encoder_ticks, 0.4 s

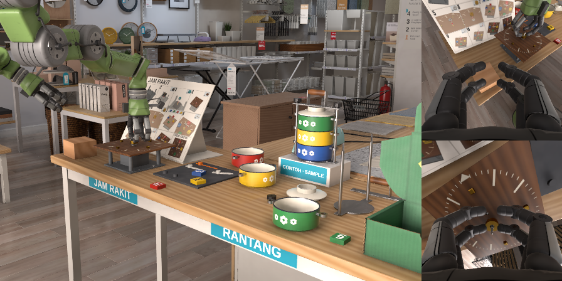R joints -11 32 47 1 29 -96 166, 628 -93 84, 0 0 -100, -59 -81 0, 16, tips 18 -16 130, 18 16 131, -18 17 131, -18 -17 131. L joints 24 -24 67 62 81 -103 55, 558 205 197, 53 -59 -62, -74 -67 0, 21, tips 18 18 147, 18 -18 147, -18 -18 147, -18 18 147. Torso joints 775. Base. Camera -661 -1199 462, 82 52 -22, 54 -84 0
1926,2413,2585,2059,2380,956,3936,16,18,-16,130,18,16,131,-18,17,131,-18,-17,131,2322,1777,2808,2753,2971,871,2676,21,18,18,147,18,-18,147,-18,-18,147,-18,18,147,775,0,0,2048

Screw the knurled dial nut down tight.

1928,2422,2571,2061,2379,958,3942,21,18,-20,130,18,20,131,-18,12,127,-18,-11,127,2321,1779,2807,2752,2970,872,2676,21,19,18,146,18,-19,146,-18,-19,146,-18,18,146,775,0,0,2048
